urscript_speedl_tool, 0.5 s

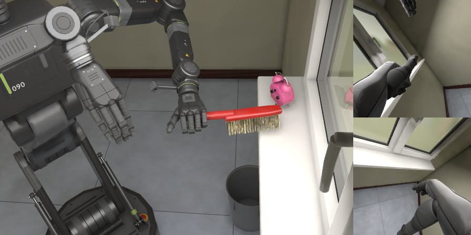R -196 597 609, 0 100 0, 61 0 -79, 96, tips 15 -12 123, 21 106 124, 4 106 125, -13 107 122, -28 104 102. L -49 828 734, 4 72 -69, -7 69 72, 0, tips 65 -95 80, 22 -43 66, 5 -39 64, -12 -39 65, -28 -42 69. Camera 867, -7 70 71, 99 10 0

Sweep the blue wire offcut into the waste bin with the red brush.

speedl(in_tool([-0.001, 0.001, 0.000, 0.00, 0.00, 0.00]), a=5) # right
rq_move(0) # right
set_thumb([0.000, 0.000, 0.000]) # right
set_index([0.000, 0.000, 0.000]) # right
set_middle([0.000, 0.000, 0.000]) # right
set_ring([0.000, 0.000, 0.000]) # right
set_little([0.000, 0.000, 0.000]) # right
speedl(in_tool([0.000, 0.000, -0.001, 0.01, 0.00, 0.01]), a=5) # left
rq_move(255) # left
set_thumb([0.000, 0.000, 0.000]) # left
set_index([0.000, 0.000, 0.000]) # left
set_middle([0.000, 0.000, 0.000]) # left
set_ring([0.000, 0.000, 0.000]) # left
set_little([0.000, 0.000, 0.000]) # left
